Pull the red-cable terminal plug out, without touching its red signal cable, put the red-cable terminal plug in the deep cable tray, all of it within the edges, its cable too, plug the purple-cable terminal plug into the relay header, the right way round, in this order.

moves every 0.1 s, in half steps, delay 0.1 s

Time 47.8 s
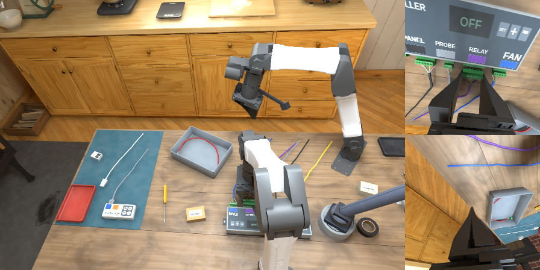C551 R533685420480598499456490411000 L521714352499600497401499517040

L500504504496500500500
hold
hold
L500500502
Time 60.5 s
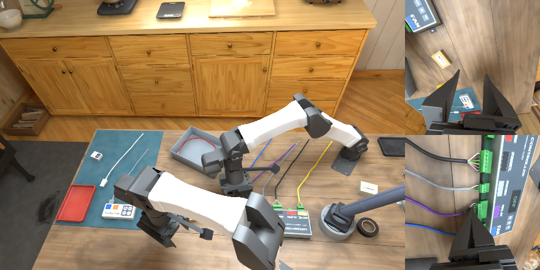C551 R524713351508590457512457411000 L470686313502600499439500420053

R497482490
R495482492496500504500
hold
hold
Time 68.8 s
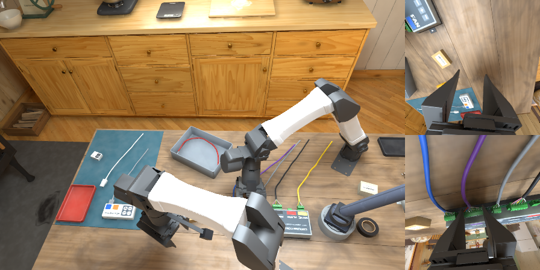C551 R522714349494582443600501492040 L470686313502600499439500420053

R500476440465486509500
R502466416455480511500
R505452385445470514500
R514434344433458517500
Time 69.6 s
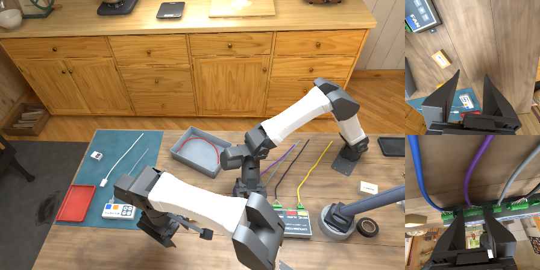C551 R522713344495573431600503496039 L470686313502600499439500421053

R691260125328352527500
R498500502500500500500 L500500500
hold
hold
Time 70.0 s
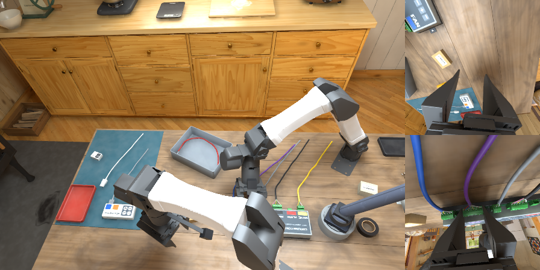C551 R521714345494575435600505496040 L470686313502600499439500420053

L500500500
R514492479480494496500
R515498485483496493500
R510506501491502493500
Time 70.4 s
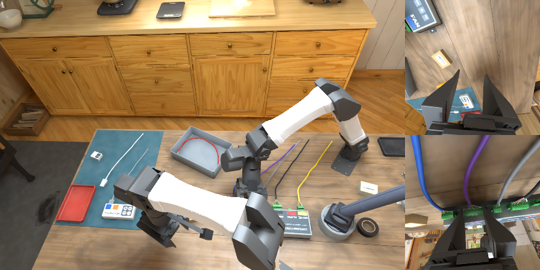C551 R521714347493577437600504494040 L470686313502600499439500420053

R509510519497506492500
R509516537505510492500
R510526559515514489500
R518534579525518484500 L500500500
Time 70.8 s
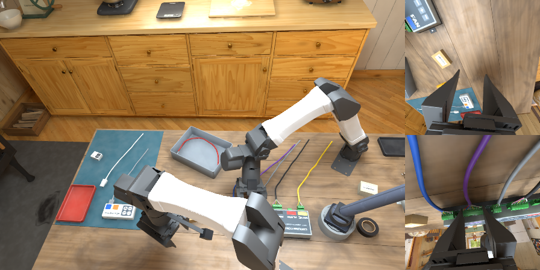C551 R522715349494577437600502493040 L470686313502600499439500420053

R521538595531520482500
R522542605535522481500
R522546611537522481500
hold
hold
L500500500
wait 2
R515532573523516486500
R509520539511510491500
R503510512502506496500
R499502492494502498500
R497500490492500501500
R497500490494500500513
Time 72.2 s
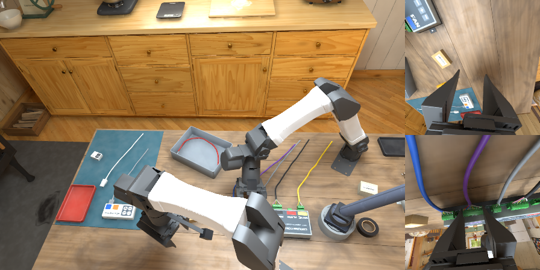C551 R522714348494576435600502493040 L470686313502600499439500420053

R497500492494500500500
R497500492
hold
R500498498
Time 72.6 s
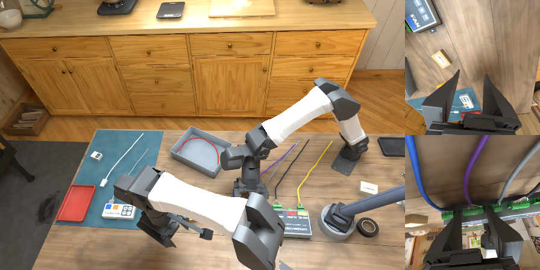C551 R522714347493575434600503493053 L470686313502600499439500421053

R505482508494504494500
R507464518491508487503
R510458527494516474500
R504460528500526468503
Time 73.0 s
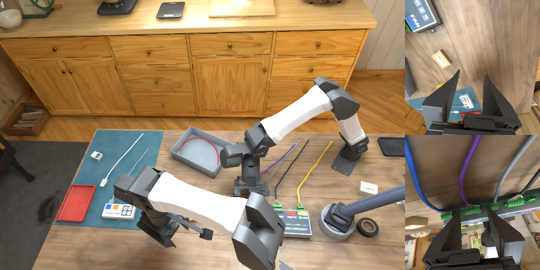C551 R524711350497574433599493489056 L470686313502600499439500420053

R501472516505536462500
R502490506511542457503
R502500506517548453500
R503502508519550452503
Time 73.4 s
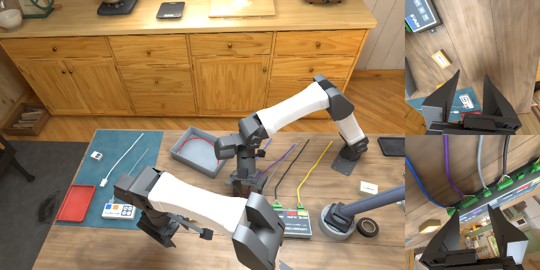C551 R524706352500578437589471464062 L470686313502600499439500421053

R500498506519552456500
R498496504517552459504
R496496506517552461500
R496496504517552461500
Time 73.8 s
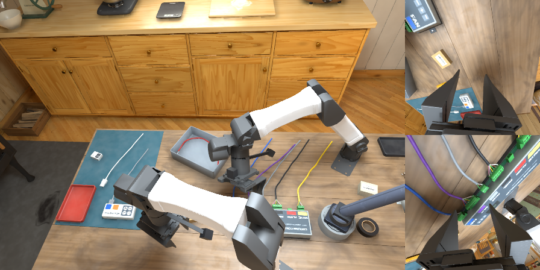C551 R524704353501584445561456434069 L470686313502600499439500421053

R498498506519554460500
R496498506519556462505
R497500508518552467500
R497500508516548471500
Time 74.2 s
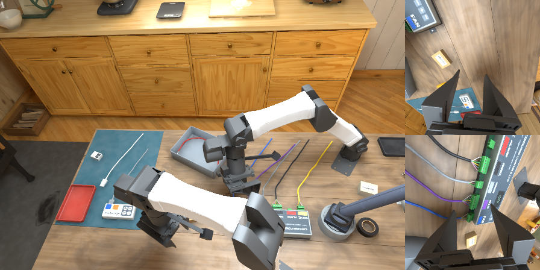C551 R523703354504588453525454415074 L470686313502600499439500421053

R499502508514538477500
R498502506511528483500
R498504506507516489500
hold
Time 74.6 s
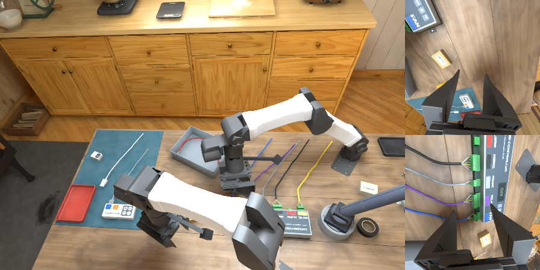C551 R523702354505591458504458409074 L470686313502600499439500421053

hold
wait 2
R500512506490502501472
R505516508478500504460
R511518509472498504460
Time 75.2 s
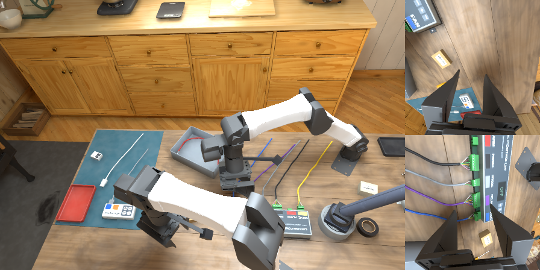C551 R523703354504589455503455411050 L470686313502600499439500421053

R508510505473498508461
R504506498475498512500
R502506494479498510500
R503516488486498505500
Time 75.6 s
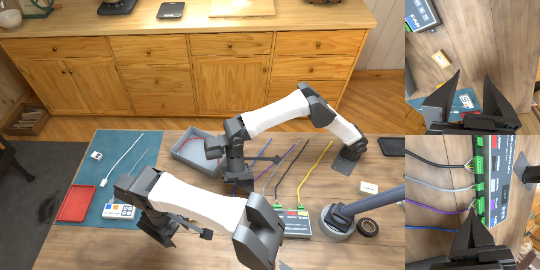C551 R525709355504581442505442419000 L470686313502600499439500421053

R507524483494498500500
R505524488
R501518488
R501514490500500498500
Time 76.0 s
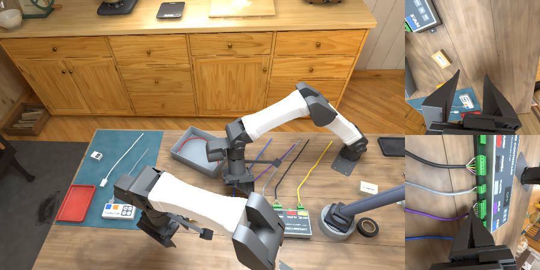C551 R526713353503579439506439421000 L470686313502600499439500421053

hold
hold
R504510494
hold
hold
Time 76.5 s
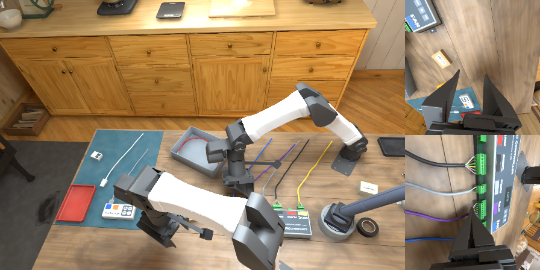C551 R526713352503579439506439421000 L470686313502600499439500421053

hold
R501504490496498500500
R499498484494498502500
R499498482494498502500
R501498484496498502500
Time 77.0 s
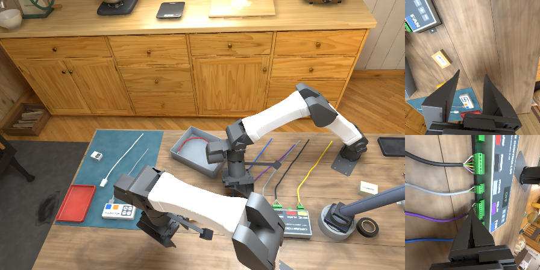C551 R525712351502578438507438422000 L470686313502600499439500421053

R499500486496498502500
R499498486496498502500
R501496482494498502500
R502494476492496503500
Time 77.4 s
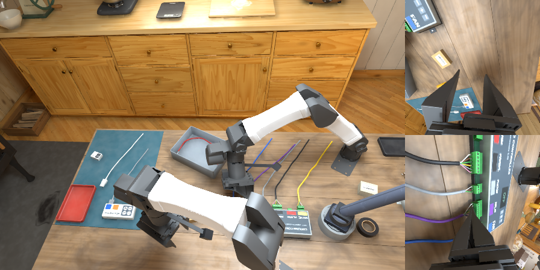C551 R525712349502577437509437423000 L470686313502600499439500421053

R502494468490496501500
R503492458486494503500
R504490442482492503500
R505490427478488504500
R506490425476488504500
R506490425
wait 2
R514480391466482505500
R525470352452474506500
R547456300432462505500
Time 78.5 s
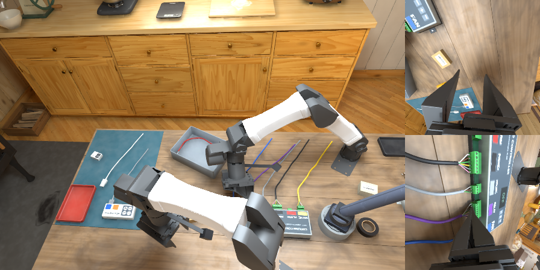C551 R525712348502577436510436424000 L470686313502600499439500421053

R573440248412446505500
R606424205392430502500
R636408171376416499500
R500500502500500500510
R500500500500500500505
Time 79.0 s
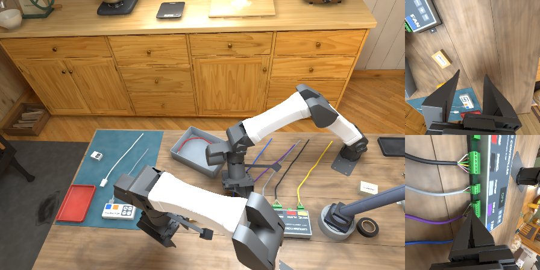C551 R525712348501578437510437423003 L470686313502600499439500420053

hold
L500500500
R494494472
hold
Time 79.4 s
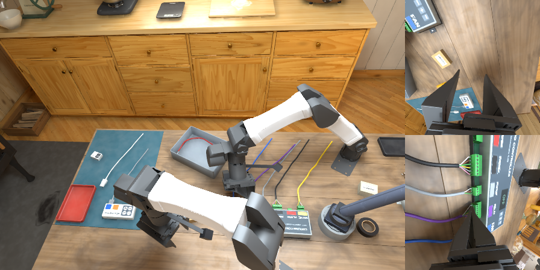C551 R525712349502579439510439421000 L470686313502600499439500420053

R491496481488502503500 L500500500
R483494489492502507500
R485494491492502507500
hold
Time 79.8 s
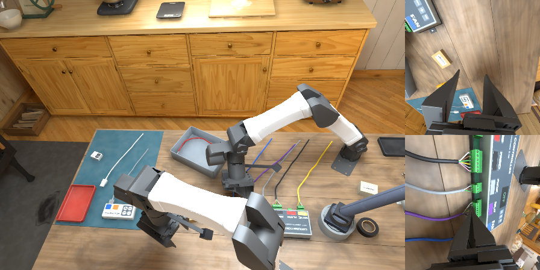C551 R524712349500579439510439421000 L470686313502600499439500420053

R491494489 L500500500
hold
R494490478490498503500
R495488466486496503500
R494484450482494505500
R495484432478492506500
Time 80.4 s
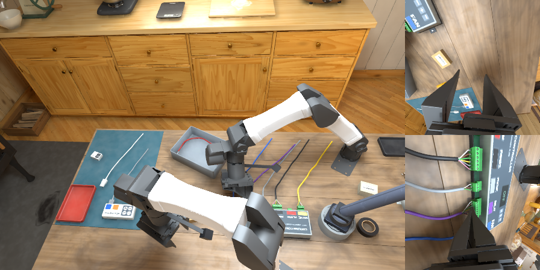C551 R523712349499578438510438422000 L470686313502600499439500421053

R496484424474490506500
R498482418472488506500
R500482416
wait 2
R498490446480492505500
R496496472488496503500
R495502490496498502500
R494508502502500502500
R494508502502500502500
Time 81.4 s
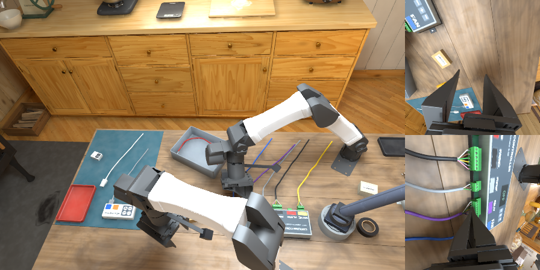C551 R523712349499579439510439421000 L470686313502600499439500421053

R496506496502498502500
R497504490500498502500
R499502488498498504500
R500500478494496502500
R503496466488494503500
R504490448482492505500
R507486431478490506500
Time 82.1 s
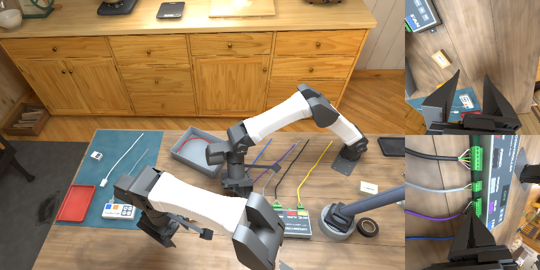C551 R523712349499579439510439421000 L470686313502600499439500421053

R506484421476488504500
R508482415474486504500
R508482413472486506500
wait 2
R517480384462480505500
R527476348448472506500
R545464296430460505500
R571450240412444505500
R630428175384420499500
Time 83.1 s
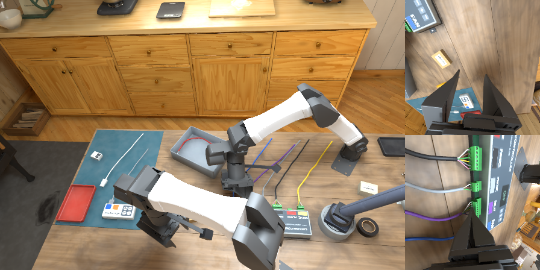C551 R523712347499578437511437423000 L470686313502600499439500421053

R688410123359398492500
R500500504500500500500
hold
hold
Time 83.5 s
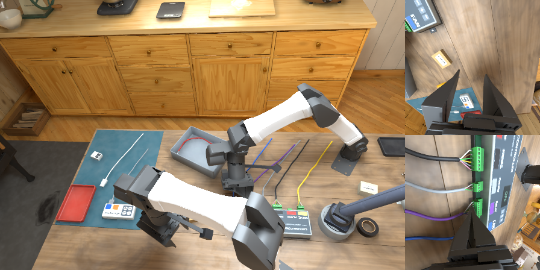C551 R524713350499582442510443419000 L470686313501600499440500420053

L500500500
hold
R491480485488502503500 L500500500500500500522
R486456505490502507500
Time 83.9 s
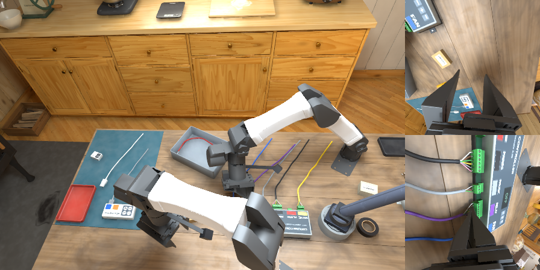C551 R524713349499581441510441420000 L470686313501600499439500421062

R486436521495504508508
R490422531501504510500
R507420540513508511524
R528428548531510508500
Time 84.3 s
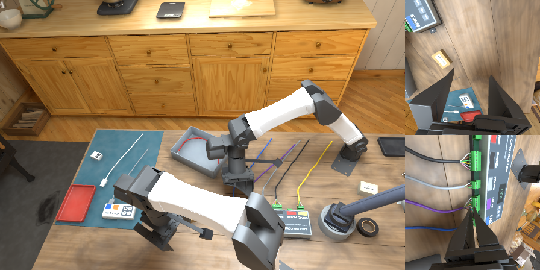C551 R524705355496583444509444418027 L470686313501600499439500421075

R540436553543514507526
R539442559549516508500
R536450551547512507517
R533460542540508503500
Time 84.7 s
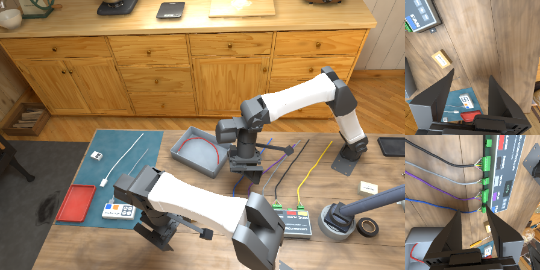C551 R530694365487595470504470405068 L470686313501600499439500421075

R528468532532508502506
R518468523524506504500
R509470515514504505500
R504474506
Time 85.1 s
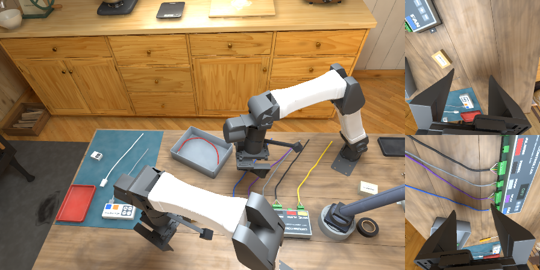C551 R534692370488598487501487401074 L470686313501600499439500421075

hold
hold
hold
hold
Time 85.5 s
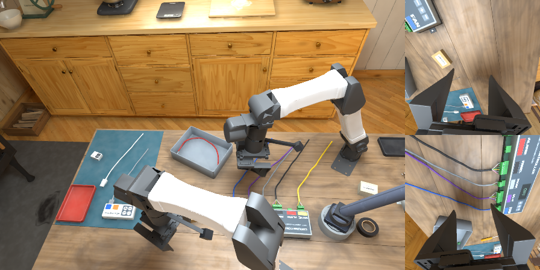C551 R534691370488599488500488401074 L470686313501600499439500421075

hold
hold
hold
hold
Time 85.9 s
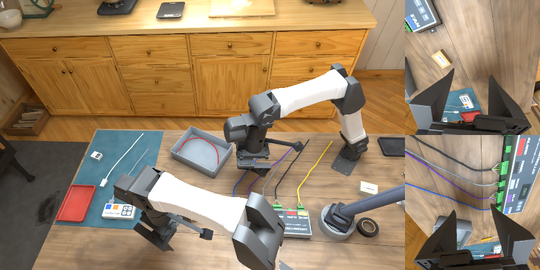C551 R534691370488599488500488401074 L470686313501600499439500421075

done
